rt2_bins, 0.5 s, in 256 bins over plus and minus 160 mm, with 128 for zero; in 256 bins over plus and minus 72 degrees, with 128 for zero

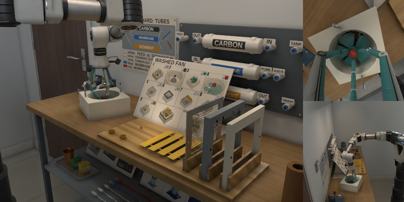R 537 -177 78, 0 0 -100, -100 5 0, 38, tips 0 -26 199, 22 13 199, -22 13 199. Base. Camera -600 -951 513, 86 39 -32, 41 -91 -1

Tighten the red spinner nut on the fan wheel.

0 128 128 128 128 128 183 196 128 128 128 128 128 128 128 128 128 128 128 128
